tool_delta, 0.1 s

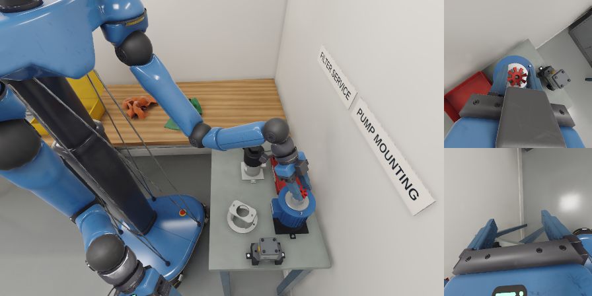R -169 674 50, 48 77 -42, -87 47 -13, 94. L 230 620 354, 42 81 -41, -70 0 -71, 42. Base. Camera 836, -3 75 66, 100 4 0

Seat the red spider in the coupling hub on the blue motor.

R500500500 L494499507500500500491 B500500500
